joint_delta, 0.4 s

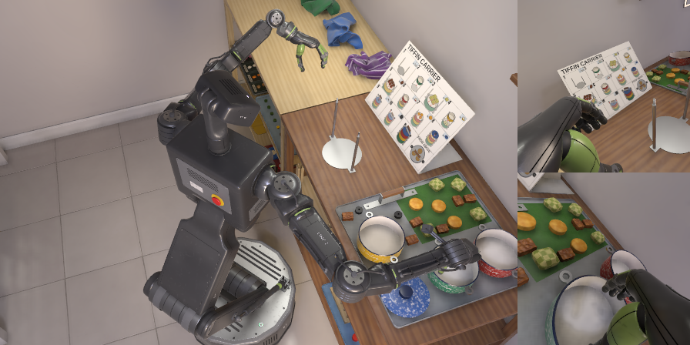R joints 99 117 -97 82 99 -56 -22, 250 -708 906, -1 2 -100, 96 -28 -1, 88, tips 15 -8 124, 21 95 126, 4 96 125, -12 97 122, -28 98 106. L joints 81 15 -41 52 92 -83 -16, 606 39 1068, -23 -39 -89, -60 78 -19, 60, tips 15 -10 125, 21 -85 125, 4 -84 125, -12 -85 122, -27 -87 109. Torso joints 369. Base. Camera -630 -669 2286, 47 38 -80, 59 -81 -4

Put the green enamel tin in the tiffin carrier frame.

R502498489498503509496495t500505500i500501500m500500500r500501500l501498501 L500500500499500500500501t500500500i500500500m500500500r500500500l500500500 B500500500
